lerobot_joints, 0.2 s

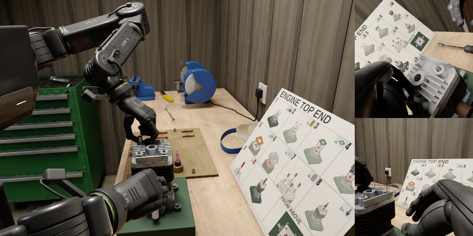R joints 35 55 -47 106 118 -35 -15, 482 -97 175, -18 76 -63, 79 49 36, 11, tips 13 27 105, 18 51 105, 3 51 105, -10 52 102, -23 53 92. L joints 110 35 -117 133 53 -71 103, 428 66 184, -2 -1 -100, -99 11 2, 7, tips 15 -25 91, 15 -53 92, 6 -36 62, -8 -34 55, -18 -33 50. Torso joints 813. Base. Camera 625 -479 462, -18 92 -35, 98 18 -4
{"right_j1.pos": 35.2, "right_j2.pos": 54.7, "right_j3.pos": -46.9, "right_j4.pos": 106.0, "right_j5.pos": 118.5, "right_j6.pos": -35.4, "right_j7.pos": -15.2, "right_grip.pos": 13, "right_thumb_x.pos": 12.7, "right_thumb_y.pos": 27.4, "right_thumb_z.pos": 104.5, "right_index_x.pos": 17.6, "right_index_y.pos": 50.9, "right_index_z.pos": 105.4, "right_middle_x.pos": 3.4, "right_middle_y.pos": 50.8, "right_middle_z.pos": 105.1, "right_ring_x.pos": -10.4, "right_ring_y.pos": 51.5, "right_ring_z.pos": 102.4, "right_little_x.pos": -23.2, "right_little_y.pos": 53.1, "right_little_z.pos": 91.6, "left_j1.pos": 109.6, "left_j2.pos": 34.7, "left_j3.pos": -116.6, "left_j4.pos": 133.4, "left_j5.pos": 53.1, "left_j6.pos": -71.0, "left_j7.pos": 102.8, "left_grip.pos": 8, "left_thumb_x.pos": 15.0, "left_thumb_y.pos": -25.4, "left_thumb_z.pos": 90.8, "left_index_x.pos": 14.9, "left_index_y.pos": -53.4, "left_index_z.pos": 91.6, "left_middle_x.pos": 5.7, "left_middle_y.pos": -36.1, "left_middle_z.pos": 61.6, "left_ring_x.pos": -8.0, "left_ring_y.pos": -33.8, "left_ring_z.pos": 55.1, "left_little_x.pos": -18.0, "left_little_y.pos": -33.2, "left_little_z.pos": 49.5, "t1.pos": 813.0, "forward.pos": 0.0, "left.pos": 0.0, "turn_left.pos": 0.0}

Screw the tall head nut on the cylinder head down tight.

{"right_j1.pos": 35.1, "right_j2.pos": 54.7, "right_j3.pos": -46.9, "right_j4.pos": 106.0, "right_j5.pos": 118.5, "right_j6.pos": -35.4, "right_j7.pos": -15.3, "right_grip.pos": 13, "right_thumb_x.pos": 12.7, "right_thumb_y.pos": 27.4, "right_thumb_z.pos": 104.6, "right_index_x.pos": 17.6, "right_index_y.pos": 51.5, "right_index_z.pos": 105.8, "right_middle_x.pos": 3.4, "right_middle_y.pos": 50.9, "right_middle_z.pos": 105.2, "right_ring_x.pos": -10.5, "right_ring_y.pos": 51.4, "right_ring_z.pos": 102.4, "right_little_x.pos": -23.1, "right_little_y.pos": 53.6, "right_little_z.pos": 91.7, "left_j1.pos": 116.7, "left_j2.pos": 21.8, "left_j3.pos": -121.8, "left_j4.pos": 129.5, "left_j5.pos": 64.8, "left_j6.pos": -78.9, "left_j7.pos": 130.2, "left_grip.pos": 9, "left_thumb_x.pos": 15.0, "left_thumb_y.pos": -25.6, "left_thumb_z.pos": 90.8, "left_index_x.pos": 14.6, "left_index_y.pos": -53.0, "left_index_z.pos": 91.7, "left_middle_x.pos": 5.7, "left_middle_y.pos": -36.1, "left_middle_z.pos": 62.5, "left_ring_x.pos": -8.1, "left_ring_y.pos": -33.5, "left_ring_z.pos": 55.9, "left_little_x.pos": -17.5, "left_little_y.pos": -32.9, "left_little_z.pos": 50.5, "t1.pos": 813.4, "forward.pos": -0.1, "left.pos": 0.0, "turn_left.pos": 0.0}
